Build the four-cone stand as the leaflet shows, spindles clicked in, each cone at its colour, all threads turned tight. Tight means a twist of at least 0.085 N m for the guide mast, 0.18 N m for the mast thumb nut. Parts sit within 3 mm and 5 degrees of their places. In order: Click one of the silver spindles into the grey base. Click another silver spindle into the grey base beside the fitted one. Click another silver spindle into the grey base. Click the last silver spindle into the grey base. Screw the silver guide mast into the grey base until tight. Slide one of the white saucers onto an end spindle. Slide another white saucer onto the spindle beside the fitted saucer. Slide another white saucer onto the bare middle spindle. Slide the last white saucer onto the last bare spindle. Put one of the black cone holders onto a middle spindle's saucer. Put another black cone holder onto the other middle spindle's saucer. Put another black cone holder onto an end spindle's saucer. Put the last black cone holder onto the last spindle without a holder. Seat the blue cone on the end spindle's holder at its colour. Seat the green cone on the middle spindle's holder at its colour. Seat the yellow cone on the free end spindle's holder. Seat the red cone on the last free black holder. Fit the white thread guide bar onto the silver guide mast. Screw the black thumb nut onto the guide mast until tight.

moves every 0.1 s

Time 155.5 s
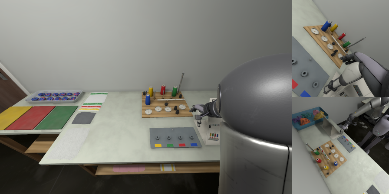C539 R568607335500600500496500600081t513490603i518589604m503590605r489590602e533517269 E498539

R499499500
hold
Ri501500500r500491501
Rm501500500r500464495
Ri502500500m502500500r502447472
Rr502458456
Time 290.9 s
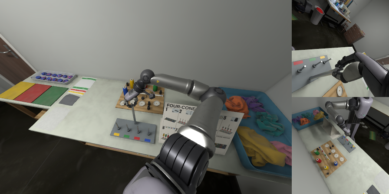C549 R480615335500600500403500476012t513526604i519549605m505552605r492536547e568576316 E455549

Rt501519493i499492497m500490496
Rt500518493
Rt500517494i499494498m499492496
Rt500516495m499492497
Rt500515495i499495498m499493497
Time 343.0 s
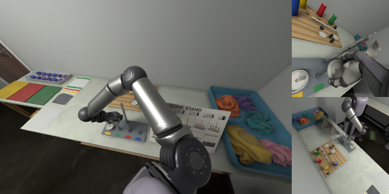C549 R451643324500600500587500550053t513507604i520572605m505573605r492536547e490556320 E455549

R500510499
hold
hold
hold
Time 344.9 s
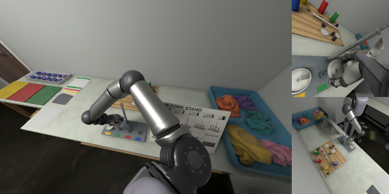C549 R451649324500600500587500550053t512507605i520572605m505573605r492536547e488559319 E455549

R500510499
R500521499
R500532499t502510499
R500537499
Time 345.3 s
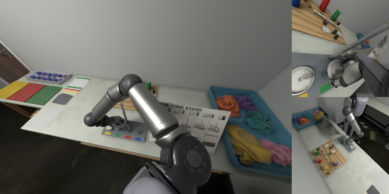C549 R452657324500600500587500550053t512508605i520572605m505573605r492536547e487563319 E455549

R500535499
R500531499
R500522499
R500515498
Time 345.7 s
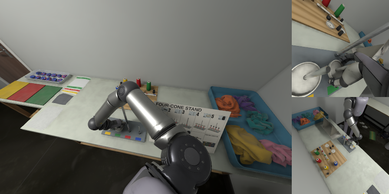C549 R452667324500600500587500550052t513508604i520572605m505573605r492536547e484571318 E455549

hold
Rt500508500i499496500m500496499
R499501499t500503500i500499500m500499500
Rt500499500i500501500m500501500
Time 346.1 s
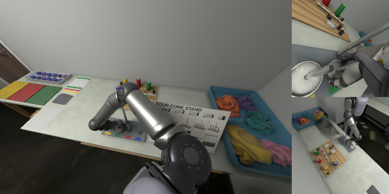C549 R451668324500600500587500550054t513507604i520573605m505573605r492536547e483572318 E455549

Rt500498500i500502500m500502500
Rt500497500i500503500m500503500
Rt500496500i500504500m500504500
Rt500494500i500504500m500504500r500499504
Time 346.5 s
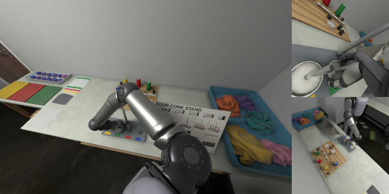C549 R451668324500600500587500550061t513503604i520577605m505577605r492536547e483572318 E455549

Rt500496500m500502500r500497505
Rr500498506
Rr500499504
Rr500500503
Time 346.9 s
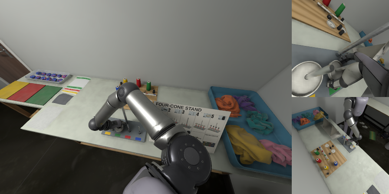C549 R451668324500600500587500550066t513500604i520579605m505578605r492534554e483572318 E455549

Rr500500502
hold
Rr500500501
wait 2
R500490495t500499500i500501500m500501500
R500477491
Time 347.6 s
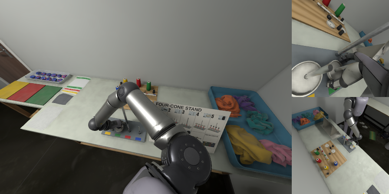C549 R452667324500600500587500550067t512500604i520579605m505579605r492534555e483572318 E455549

R497460487500499500500
R493447487500498500500
R487442498500497500500
R482444513500497499500
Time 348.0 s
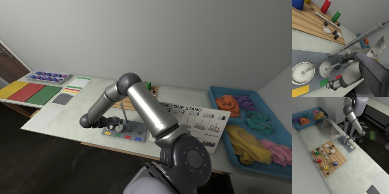C549 R448649322500600500585500552068t512499604i520579605m505579605r492534555e486561318 E455549

R479453531500497499500
R478463545500497499500
R482473555500497500500
R489482560500497500500
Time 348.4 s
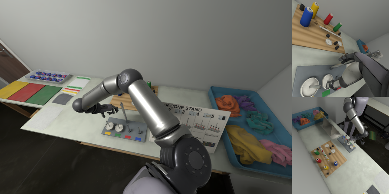C549 R442637337500600499584500555068t512499604i520579605m505579605r492534555e487557318 E455549

R501492562501496500500
R511502562501496500500
R522511559
R530517554501497500500
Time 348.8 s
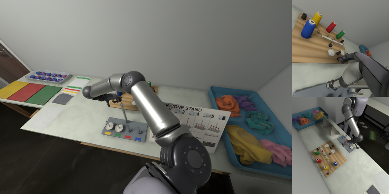C549 R446638359501600499581500558068t512499604i520579605m505579605r492534555e489561320 E455549

R536523549
R539526545501497500500
R541528542
R542530540500497500500
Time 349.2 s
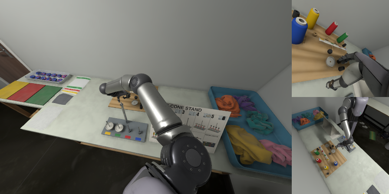C549 R459648375501600500580500561068t512499604i520579605m505579605r492534555e496567325 E455549

R543532536500497500500
R542533532
R536530521501497501500
R527524512
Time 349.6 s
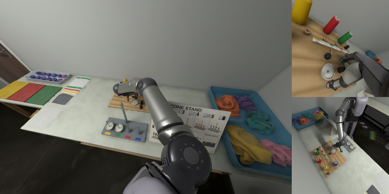C549 R473659385500600500578500563068t512499604i520579605m505579605r492534555e502574327 E455549

R516514503
R507506500
hold
hold
hold
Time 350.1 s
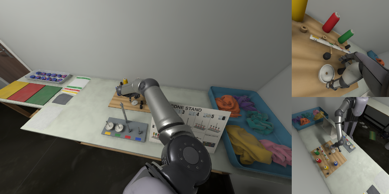C549 R475662386500600500577500564068t512499604i520579605m505579605r492534555e504575328 E455549

R500507499
R501515499500500499500
R501522499
R501523499
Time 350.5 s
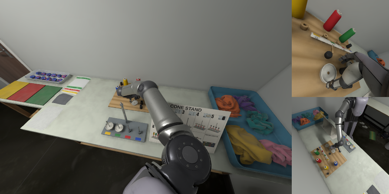C549 R476666386501600500577500564068t512499604i520579605m505579605r492534555e503579328 E455549

R501522499
R501519498
R500512498
hold
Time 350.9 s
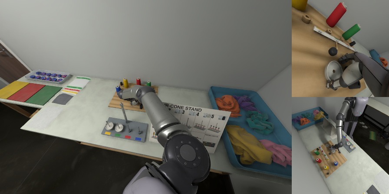C549 R476673386501600500577500564068t512499604i520579605m505579605r492534555e501585326 E455549

hold
Rt500504500i500496500m500496500
Rt500505500m500495500
Rt500505500i500496500m500495500
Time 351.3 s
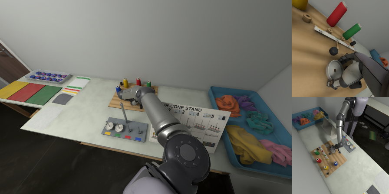C549 R476674386501600500577500564061t513503604i520576605m505575605r492534555e500586326 E455549

Rt500505500i500496500m500495500
Rt500505500i500496500m500495500
Rt500505500i500496500m500495500
Rt500501500i499500500m500499500
Rt500505500i499498500m500498500r500500499
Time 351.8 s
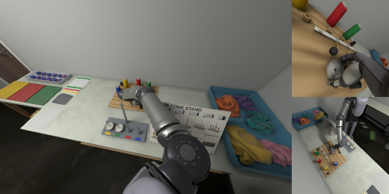C549 R476674386501600500577500564055t513505604i520573605m505572605r492534555e500586326 E455549

Rt500510500i499496500m500496500r500500497
Rt500511500
Rt501511500i500495500m500494500r500500498
Ri500494500m500494499r500500498
Rr500500498
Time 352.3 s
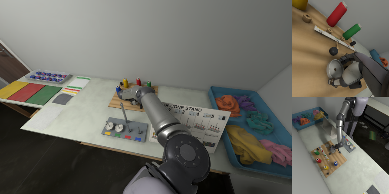C549 R476674386501600500577499564053t513507605i520573605m505572605r492534552e500586326 E455549

Rt500510499r500500498
hold
Rr500500498
hold
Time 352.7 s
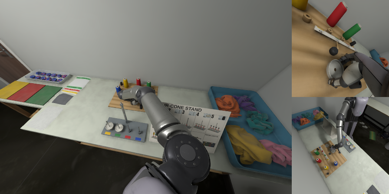C549 R476674386501600500577500564053t513507604i520572605m505571605r492534549e500586326 E455549

R500492499
R501480498r500501498
R502464495
R504449489
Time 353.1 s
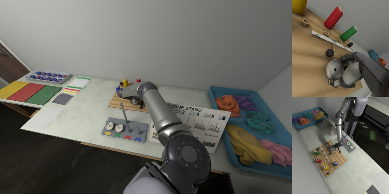C549 R476666385501600500577500564053t512507604i520572605m505571605r492535547e503580327 E455549

R506441481
R509438474r500501500
R511441466
R513445460
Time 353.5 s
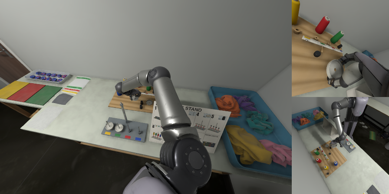C549 R479646376500600500577500564053t512507604i520572605m505571605r492536547e514562329 E455549

R515451453
R517457448
R517464443
R515470439
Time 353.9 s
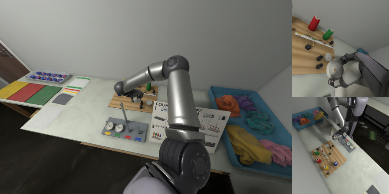C549 R485631359500600501577500564053t512507604i520572605m505571605r492536547e527549327 E455549

R509479436
R502490434
R492504437
R481519442
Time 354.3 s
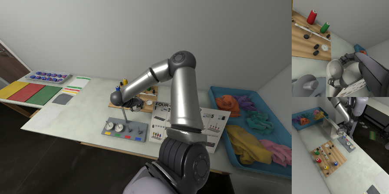C549 R485629337500600501577499564053t512507604i520572605m505571605r492536547e530544325 E455549

R472531450
R466538456
R467538465
R472532474
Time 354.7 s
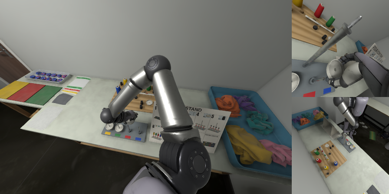C549 R475641323501600501577499564053t512507604i520572605m505571605r492536547e511548325 E455549

R482522484
R491512491
hold
hold
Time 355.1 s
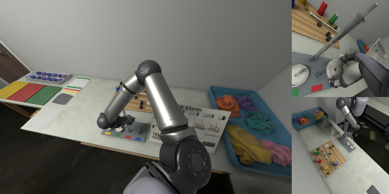C549 R471646320501600500577499564053t512507604i520572605m505571605r492536547e503552324 E455549

R499499499
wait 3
R500501500
R499504500
R499506500
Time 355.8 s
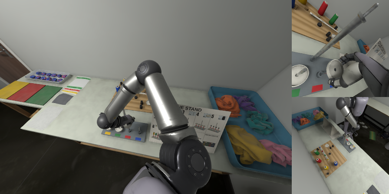C549 R471646320501600500577499564053t512507604i520572605m505571605r492536547e503553325 E455549

R499506499
R500506499
R500505499
R500504499
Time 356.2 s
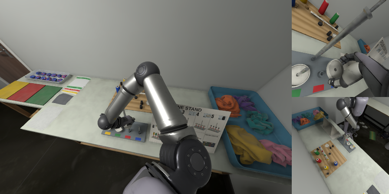C549 R471649320501600500577500564053t512507604i520572605m505571605r492536547e502554325 E455549

hold
hold
hold
R500509499
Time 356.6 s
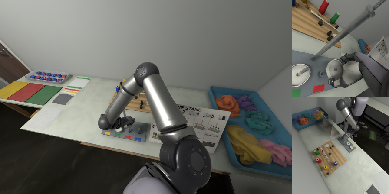C549 R471649320501600500577500564053t512507604i520572605m505571605r492536547e502554325 E455549

R500520499
R500532499
R500537499
R500536499
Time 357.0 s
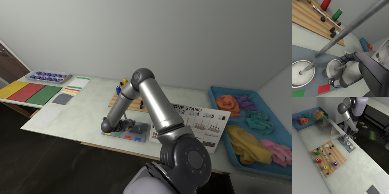C549 R471660321501600500577499564053t512507604i520572605m505571605r492536547e498560325 E455549

R499531499
R500522499
R500515499
hold
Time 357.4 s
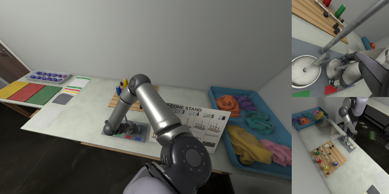C549 R471668321501600500577499564053t512507604i520572605m505571605r492536547e495567324 E455549

Rt501508500i500496500m500496499
Rt500503500i500499500m500499500
Rt500499500i500501500m500501500
Rt500498500i500502500m500502500
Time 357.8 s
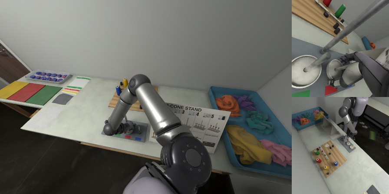C549 R471668321501600500577499564055t512505604i520573605m505572605r492536547e494567324 E455549

Rt500497500i500504500m500503500
Rt500496500i500505500m500504500
Rt500495500m500505500r500499504
Rt500497500
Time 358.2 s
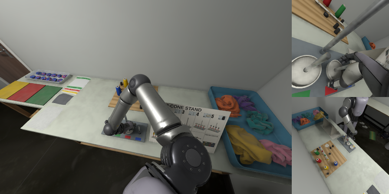C549 R471668321501600500577500564065t512500604i520578605m505577605r492535549e494567324 E455549

Rr500499505
Rr500499504
Rr500499504
hold
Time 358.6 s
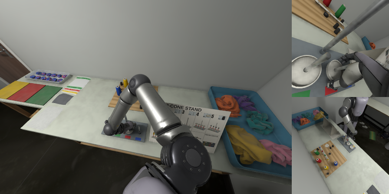C549 R471668321501600500577500564066t512500604i520578605m505578605r492534555e494567324 E455549

hold
R501490496t501499500i499501500m500501500e505497502
R502477495e509486502
R506460498500501500500m500501500e520473504
R510448503500502500500
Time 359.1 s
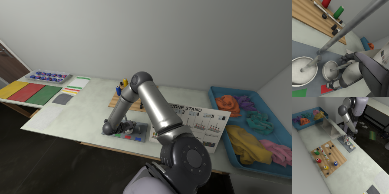C549 R472662320501600500577500564068t513499604i520579605m505579605r492534555e498563325 E455549

R515442510500503500500
R518442518500503500500
R520445527500503500500
R521450533500503500500
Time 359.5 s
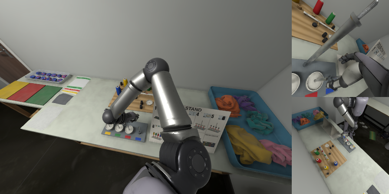C549 R477642326500600500579500561068t513499604i520579605m505579605r492534555e512550326 E455549

R523460541500504500500
R525471547
R528487552501503499500
R528501554501503499500
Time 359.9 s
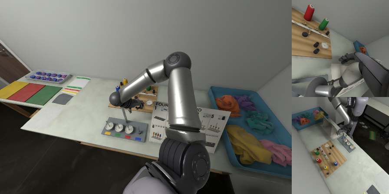C549 R486631342500600499582501558068t513499604i520579605m505579605r492534555e528546325 E455549

R528515553501503499500
R526525551501503500500
R525532549
R524536547501502500500
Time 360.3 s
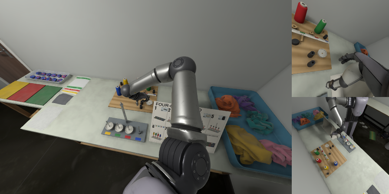C549 R495638360500600500584500555068t513499604i520579605m505579605r492534555e533551327 E455549

R524538546501502500500
R523539545501502500500
R523539544501503500500
R521538542
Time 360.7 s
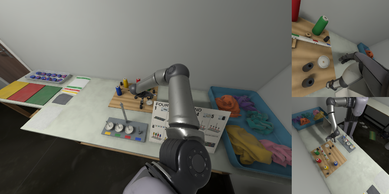C549 R503652376500600500585500552068t513499604i520579605m505579605r492534555e530560330 E455549

R517532534501503500500
R513525524
R507514513
R503506505
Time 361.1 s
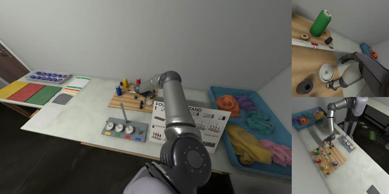C549 R509662386501600500586500550068t513499604i520579605m505579605r492534555e526568331 E455549

hold
hold
hold
hold
R500506499500501500500
